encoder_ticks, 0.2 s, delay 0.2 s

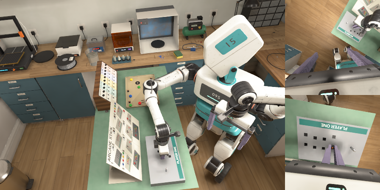R joints 94 17 -93 77 -86 89 -82, 522 -66 884, 0 0 -100, 63 78 0, 13. L joints 157 24 -127 77 -34 104 -140, 404 176 1224, 0 0 -100, 0 -100 0, 128. Torso joints 306. Base. Camera 924 288 1951, -45 -53 -72, -71 70 -7
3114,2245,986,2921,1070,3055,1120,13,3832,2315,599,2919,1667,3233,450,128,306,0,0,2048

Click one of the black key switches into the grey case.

3105,2244,981,2925,1062,3045,1125,0,3832,2316,599,2919,1667,3234,450,128,305,0,0,2048
